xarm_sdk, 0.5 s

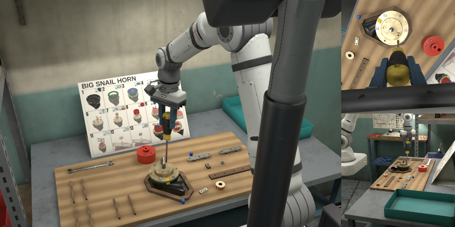R 552 91 1093, -4 6 -100, 83 56 0, 31. Base. Camera -400 420 1704, 82 -29 -50, -34 -94 -1
arm.set_servo_cartesian([551.5, 91.3, 1093.2, 180.0, -4.4, 124.3])
arm.set_gripper_position(242)
base.move(0.0, 0.0, 0.0)

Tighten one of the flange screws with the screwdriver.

arm.set_servo_cartesian([551.2, 91.5, 1087.0, 180.0, -4.8, 124.6])
arm.set_gripper_position(167)
